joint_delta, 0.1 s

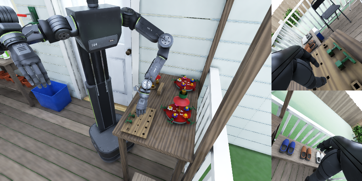R joints 142 98 -115 125 88 -81 19, 402 -380 505, 0 0 -100, 99 17 0, 81, tips 13 -10 103, 18 89 104, 3 90 105, -11 90 102, -24 88 86. L joints 68 27 -127 90 6 -19 74, 435 40 66, 3 -2 -100, -54 84 -3, 16, tips 13 -19 105, 13 -59 105, 5 -36 62, -8 -33 55, -18 -33 50. Torso joints 933. Base. Camera 930 -370 774, -62 47 -62, 61 79 0

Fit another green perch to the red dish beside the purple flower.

R500500500501500500501500t500500500i500500500r500500500 L483421514464535470502501t500500500i500500500m500500500r500500499l500500499 B500500500
